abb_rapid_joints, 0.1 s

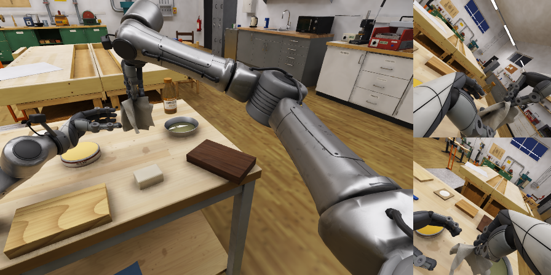R joints 88 44 -54 83 66 -84 53, 794 -128 216, 0 7 -100, 100 6 0, 0, tips 17 42 135, 26 53 135, 6 54 135, -11 52 131. L joints 61 35 -50 72 -69 13 -137, 777 -56 160, 4 -100 -8, -100 -4 0, 72, tips 11 -7 134, 25 -95 135, 7 -95 135, -11 -95 131. Torso joints 576. Camera 137 -41 447, 75 -39 -53, -46 -89 0
T_ROB_R: MoveAbsJ [87.5,43.7,-54.3,82.7,65.5,-83.8,52.7], vmax, fine, tool0;
T_ROB_R: g_MoveTo 0.0;
T_ROB_R: Set_thumb [17.0,41.8,134.9];
T_ROB_R: Set_index [26.1,52.9,135.3];
T_ROB_R: Set_middle [5.9,54.4,134.8];
T_ROB_R: Set_ring [-11.0,51.6,131.1];
T_ROB_L: MoveAbsJ [61.1,34.9,-49.6,72.3,-69.4,13.4,-137.4], vmax, fine, tool0;
T_ROB_L: g_MoveTo 71.6;
T_ROB_L: Set_thumb [11.4,-7.0,134.3];
T_ROB_L: Set_index [24.6,-94.7,135.5];
T_ROB_L: Set_middle [6.6,-94.9,135.5];
T_ROB_L: Set_ring [-11.4,-95.0,131.5];
Set_torso [575.7];

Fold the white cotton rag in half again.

T_ROB_R: Set_thumb [18.5,58.0,128.4];
T_ROB_R: Set_index [22.6,43.8,132.0];
T_ROB_R: Set_middle [5.8,50.5,132.9];
T_ROB_R: Set_ring [-11.0,51.7,131.0];
T_ROB_L: MoveAbsJ [62.6,32.8,-51.5,71.1,-70.6,12.0,-135.8], vmax, fine, tool0;
T_ROB_L: g_MoveTo 71.2;
T_ROB_L: Set_thumb [11.0,-7.1,134.3];
T_ROB_L: Set_index [24.6,-94.8,135.5];
T_ROB_L: Set_middle [6.6,-95.1,135.5];
